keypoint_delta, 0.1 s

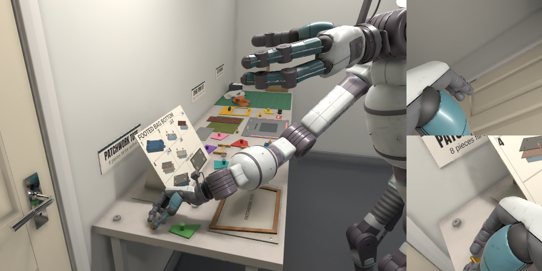R -165 606 799, -65 60 -47, -52 10 85, 6, tips 21 39 153, 24 77 155, 9 54 93. L 87 48 486, -96 9 25, 23 -19 95, 119, tips 21 14 152, 30 -130 154, 6 -130 154. Base. Camera 636, 0 36 93, 100 1 0

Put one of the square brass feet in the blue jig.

R499501500498500503502500495t500505500i500498500m500500500 L500500500t500500500i500500500m500500500 B500500500
